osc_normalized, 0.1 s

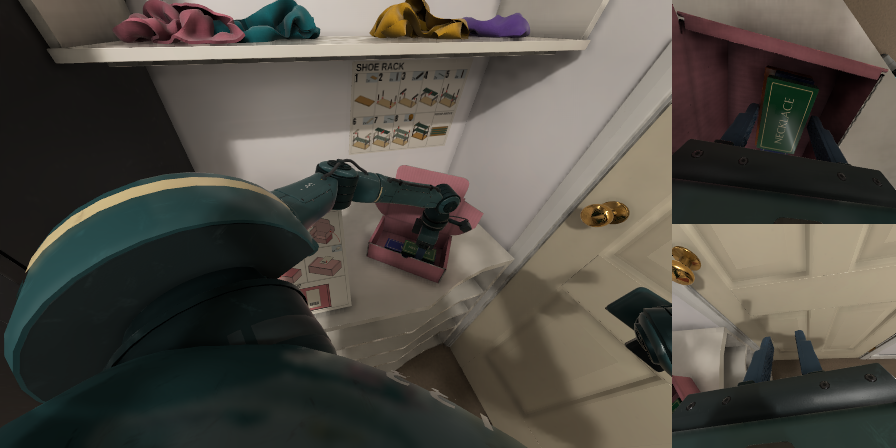R 544 -95 1016, 77 -19 -61, -24 -97 0, 30. L 569 304 806, 0 5 -100, -88 -48 -2, 66. Base. Head 55 42. Camera 77 69 1350, 43 61 -67, 82 -57 0

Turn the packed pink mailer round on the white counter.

[0.000, 0.000, 0.000, 0.000, 0.000, 0.000, 0.45, 0.002, 0.001, 0.013, 0.000, 0.000, 0.000, -0.20, 0.000, 0.000, 0.000, 0.000, 0.000]
